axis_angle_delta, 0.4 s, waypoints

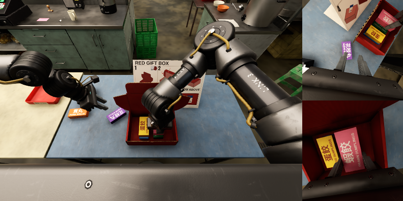R 348 -37 89, 17 -1 -99, 0 -100 1, 54. L 428 233 190, 16 -40 -90, -93 -38 0, 32. Base. Head 0 56. Camera 120 4 684, 56 0 -83, 0 -100 0

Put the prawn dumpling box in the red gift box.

right position: 0.3 -0.2 -3.2; rotation: 0.90 -0.39 0.21 0.3; gripper: 6.9
left position: 0.6 0.6 0.6; rotation: -0.07 -0.04 -1.00 7.0; gripper: 2.9
base: 0.0 0.0 0.0
